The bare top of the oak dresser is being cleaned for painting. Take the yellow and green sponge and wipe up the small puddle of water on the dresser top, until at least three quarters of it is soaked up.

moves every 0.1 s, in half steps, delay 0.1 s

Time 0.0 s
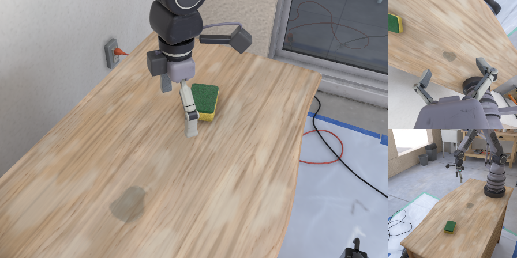C546 R501605359499600500538500407092

hold
R502506510500494500500
R504516529500486500500
R508528549500478500500
R511540567500472500500
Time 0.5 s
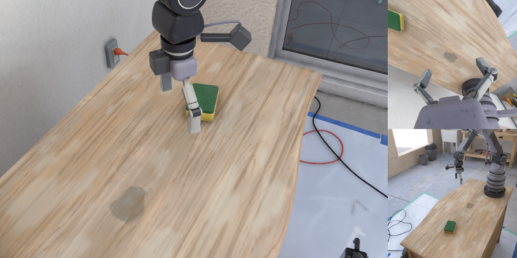C546 R502609365499600500547500411092

R512546578500470500500
R513548581500468500500
R514548583500468500500
R513548581502468499500
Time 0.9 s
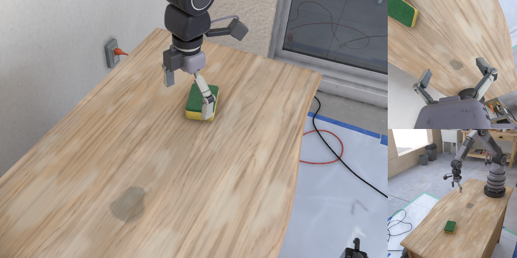C546 R505621385499600499569500427092

R513548581502468499500
R511548582500468500500
R511548582499468498500
R513548581501468497500
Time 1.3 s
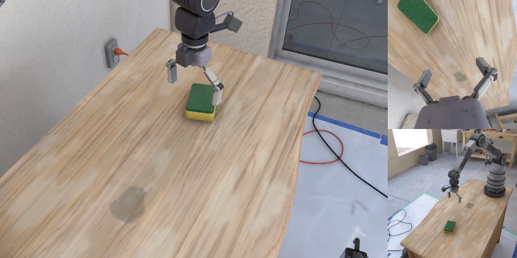C546 R507631403500600499584500446092

R513548581502468499500
R513548581500468500500
R513544575500468500500
R510538565502468499500
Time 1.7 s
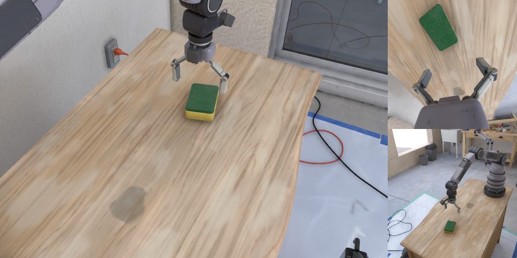C546 R509640418500600499594500466092

R510528548502472499500
R506518530500476500500
R503508516500484500500
hold
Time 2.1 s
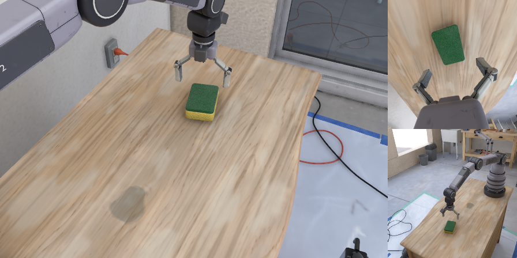C546 R511645426500600499599500483092

R501500502
hold
hold
R502514504
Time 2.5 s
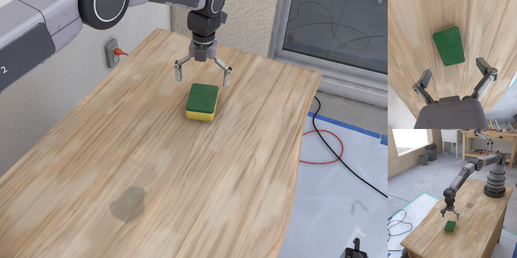C546 R511645426500600500599500483092

R501538513
R500556515
R502560514
R502550510
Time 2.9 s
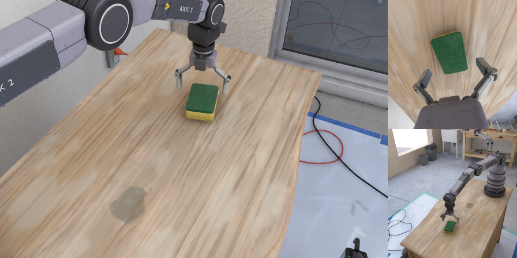C546 R511655429500600500599500483092

R500534504500498500500
R499518503
hold
hold
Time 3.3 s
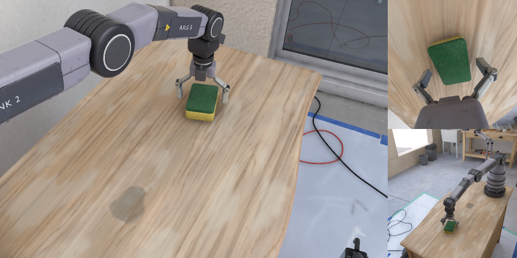C546 R511660430500600500599500484092

R500498500502500499460
R502500499502500499460
R502500499500500500460
R500500500500500500460
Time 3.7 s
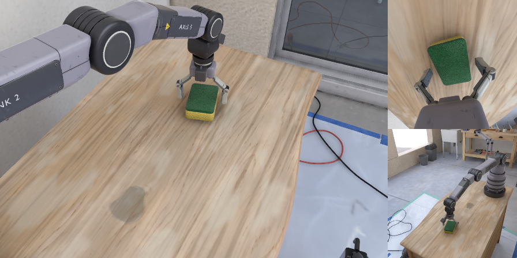C546 R511660430500600500599500484078

R500500500500500500466
hold
R500500500
hold
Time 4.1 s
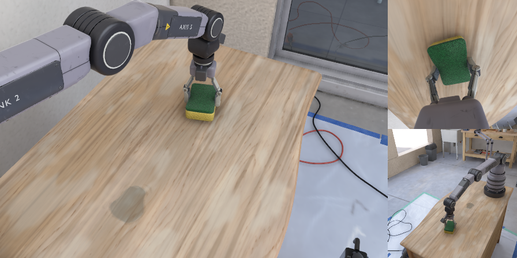C546 R511660430500600500599500484051

hold
R499494498
R497482499
R495466493
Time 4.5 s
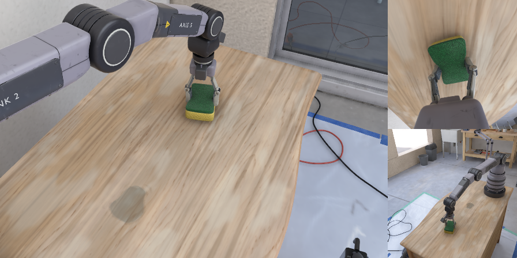C546 R511658430500600500599500484049

R486452482
R473452463
R459464446
R451478432
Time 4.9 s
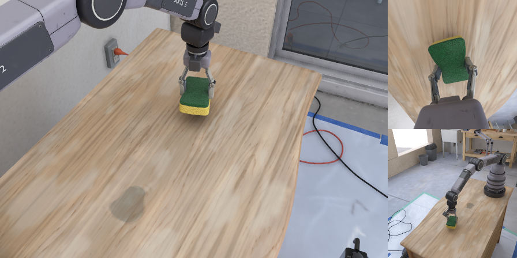C546 R505649422500600501599500484049

R445492423
R444500420
R443502422
R443502422
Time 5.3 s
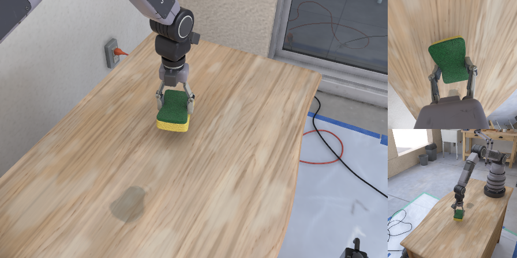C546 R492647403501600501599499484049

R443502422
R445502421
R445502421
R447512427
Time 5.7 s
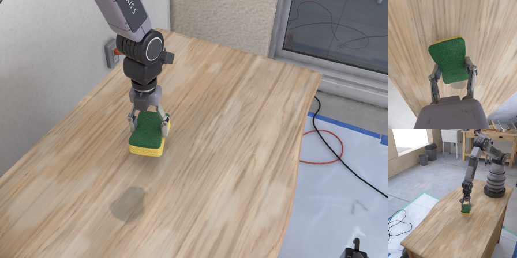C546 R480648386501600500599499484049

R452530434
R463542449
R477548471
R490542487
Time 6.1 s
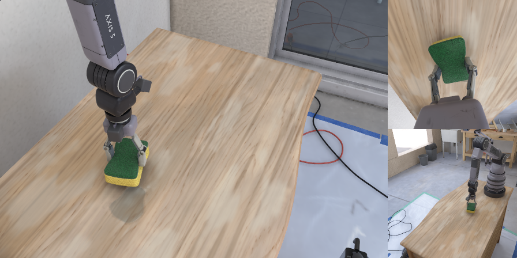C546 R473657376500600500599500484049

R496530495
R499516498
hold
hold
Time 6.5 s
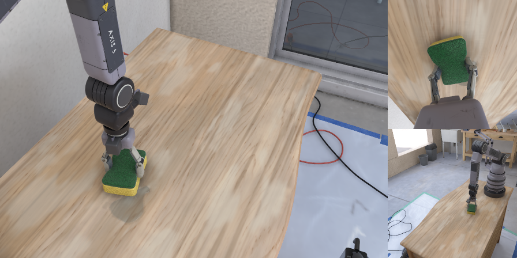C546 R473660376501600500599499484050

R500504500
hold
hold
R496502486
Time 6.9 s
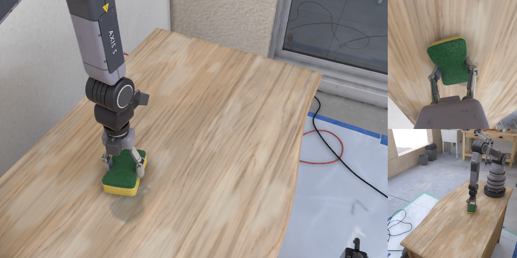C546 R473660376501600500599499484050

R494502472
R493504459
R492502451
R491502447498500501500
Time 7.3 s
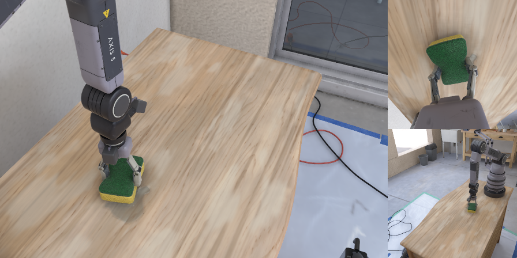C546 R472660368500600501599500484050

R491502447
R491502447
R491502447
R498504449
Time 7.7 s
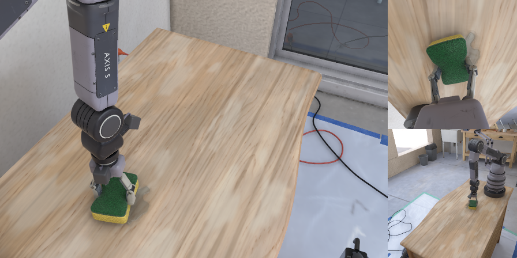C546 R470660357500600500599500484050

R507504451
R526502465
R541502485
R540502511
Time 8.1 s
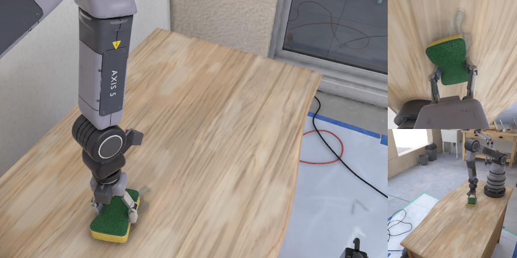C546 R475660350500600500599500484050

R529502533
R520502548
R514502553
R512500554
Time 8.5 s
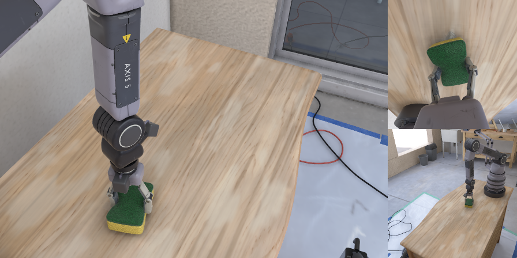C546 R479660359500600500599500484050

R510500554
R510502554
R509502551
R508502544
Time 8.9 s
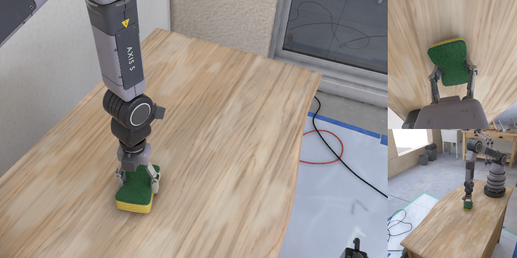C546 R481660371500600500599500484050

R507502536
R503502523
hold
hold
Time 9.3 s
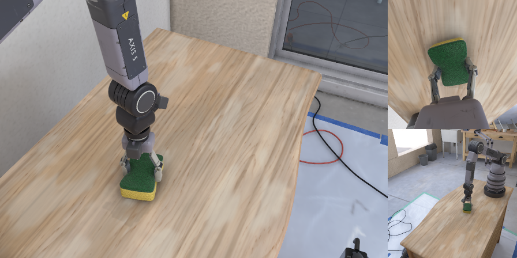C546 R482660374500600500599500484050

hold
R502486504
R505470507
R510456518
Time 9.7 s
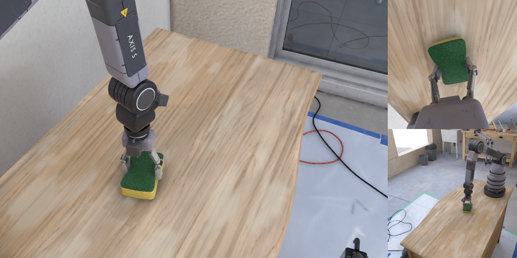C546 R482657375500600500599500484049

R516446532
R531456556
R542474578
R547488589
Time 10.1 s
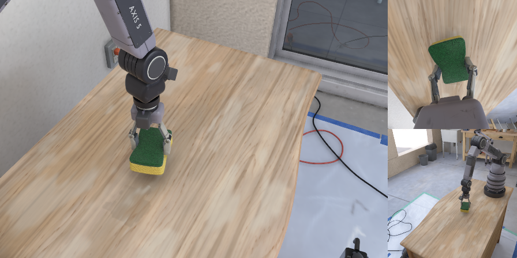C546 R489648387500600500599500484049

R547496591
R547500591
R550500592
R550500592
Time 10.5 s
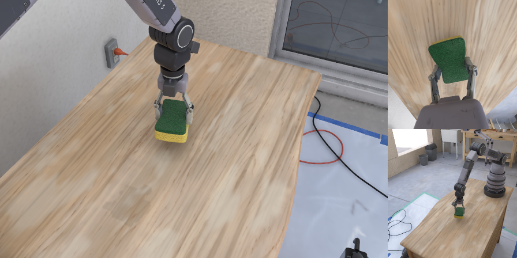C546 R500648410499600500599501484049

R549502590501500497500
R544510581
R539522570
R529534553
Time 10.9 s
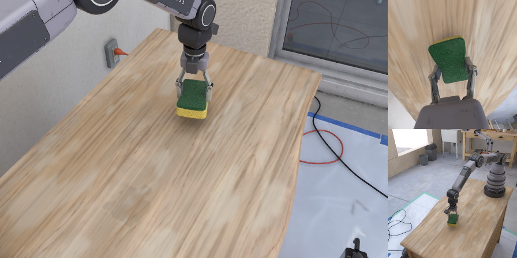C546 R508650425500600499599500484049

R519544535
R510540519
R506528508
R502514504
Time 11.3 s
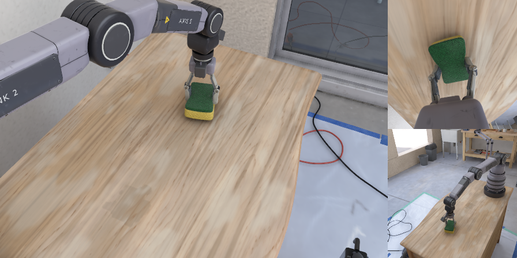C546 R511659430500600500599500484049

hold
R500502500
hold
R500500500500500500540
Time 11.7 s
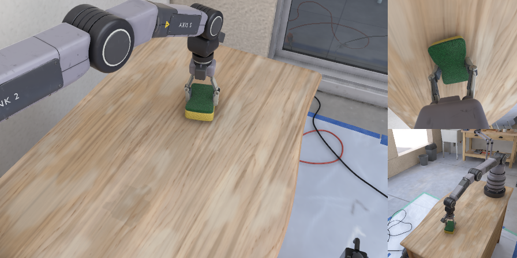C546 R511659430500600500599500484050

R500500500500500500540
R500500500500500500539
hold
hold
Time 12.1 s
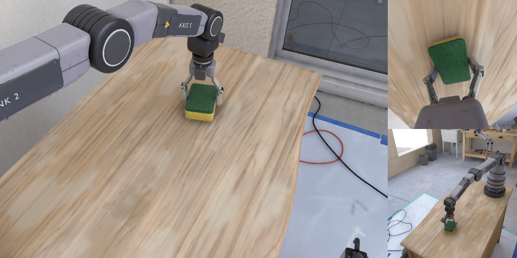C546 R511659430500600500599500484078

hold
hold
hold
hold
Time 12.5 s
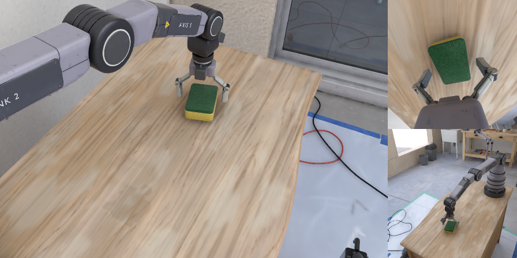C546 R511659430500600500599500484092

R500492500
R500480500
R500462500
R499446498
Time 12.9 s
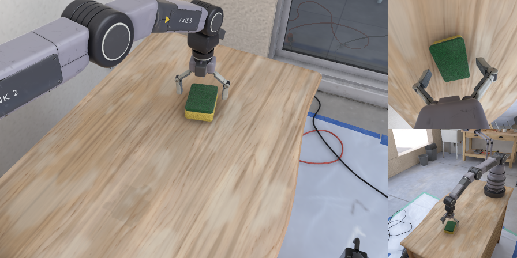C546 R511655430500600500599500484092

R498430494
R493422490
R490422487
R487428484
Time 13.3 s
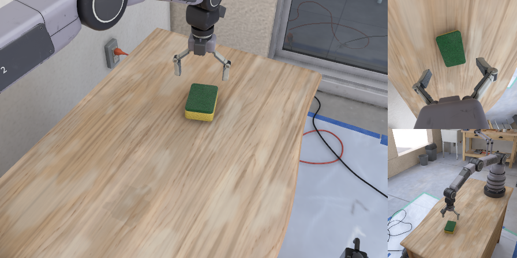C546 R510639428500600500599500484092

R487440484
R489454485
R493472490
hold
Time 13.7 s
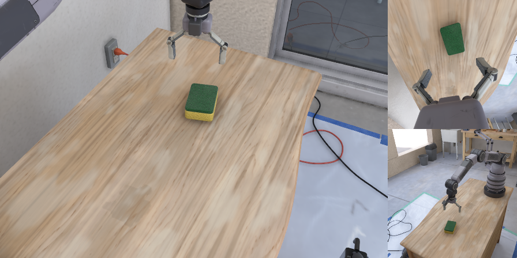C546 R507628425500600500599500484092

hold
hold
hold
hold
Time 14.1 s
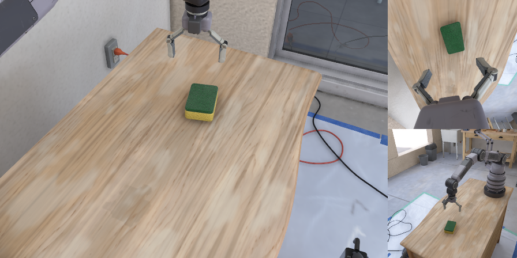C546 R507628425500600500599500484092

hold
hold
hold
hold
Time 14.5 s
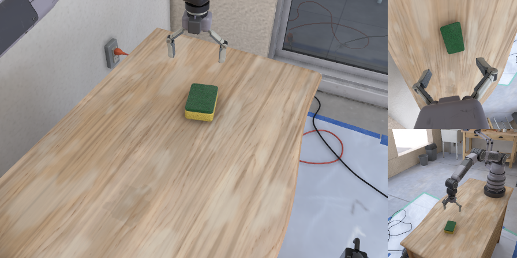C546 R507628425500600500599500484092

hold
hold
hold
hold
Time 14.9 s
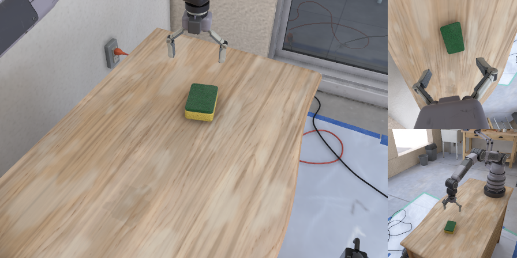C546 R507628425500600500599500484092

hold
hold
hold
hold
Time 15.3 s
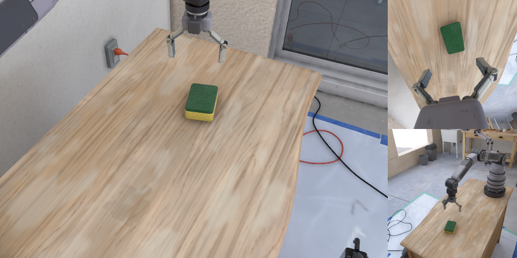C546 R507628425500600500599500484092

done
